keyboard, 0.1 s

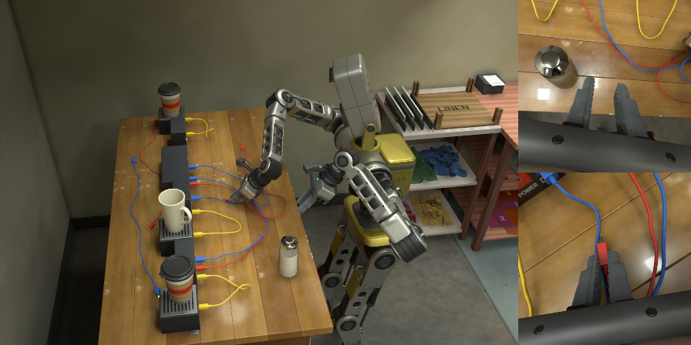R -91 1292 1508, -63 76 16, 25 1 97, 10. L 129 1109 1266, -58 82 0, -1 0 100, 24. Base. Camera 2411, 0 61 79, 100 0 0

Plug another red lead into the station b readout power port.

R> a1 r4 s1 x10
